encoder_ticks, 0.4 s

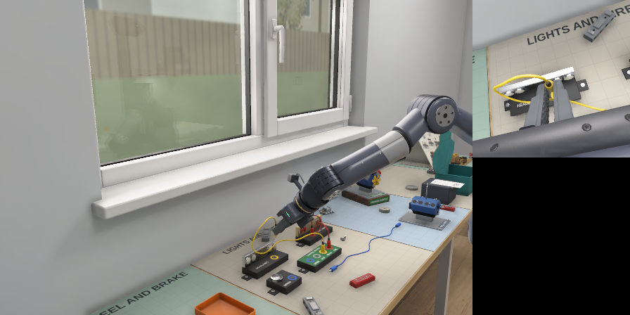R joints -55 73 40 -46 50 81, 576 519 874, 67 -1 -74, -2 -100 1, 9. Torso joints 514. Base. Camera -47 1392 1327, 65 -73 -22, -75 -66 -2
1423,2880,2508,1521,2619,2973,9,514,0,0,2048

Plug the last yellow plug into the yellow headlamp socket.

1423,2943,2480,1499,2594,3005,0,514,0,0,2048
